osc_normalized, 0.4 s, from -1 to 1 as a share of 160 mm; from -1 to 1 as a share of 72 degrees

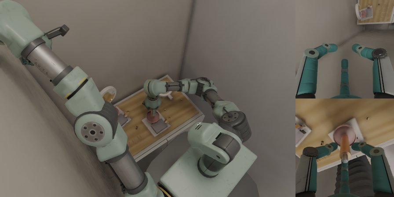R 455 -187 153, 0 -1 -100, -93 -38 0, 38, tips 0 -27 147, 23 13 147, -23 14 146. L 584 153 772, 41 -20 -89, -89 -30 -34, 40, tips 0 28 147, 24 -14 146, -24 -14 147. Base. Camera 36 236 1265, 38 -35 -86, -69 -72 -2

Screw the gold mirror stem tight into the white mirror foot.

[0.001, 0.002, 0.003, 0.006, 0.003, 0.705, 0.60, 0.000, 0.038, 0.000, -0.025, -0.017, -0.001, 0.021, -0.012, 0.000, 0.000, 0.000, 0.000, 0.000, 0.000, 0.000, 0.44, 0.000, 0.000, 0.000, 0.000, 0.000, 0.000, 0.000, 0.000, 0.000, 0.000, 0.000, 0.000]
